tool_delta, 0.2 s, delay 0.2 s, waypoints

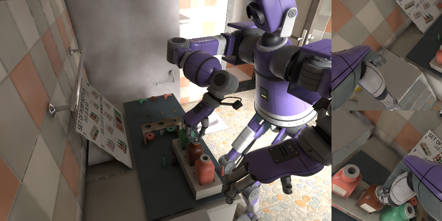R 83 501 536, 1 100 2, -95 2 -31, 8, tips 15 30 124, 16 61 126, 6 45 63, -10 43 55. L 169 373 242, 0 100 0, 100 0 -7, 96, tips 15 12 123, 21 -106 124, 4 -106 125, -13 -107 122. Base. Camera 1497, -3 57 82, 100 5 0

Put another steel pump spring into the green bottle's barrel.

R487496472500500487508t500494500i499507500m500499506r500499505 L500500500500500499500 B499500500
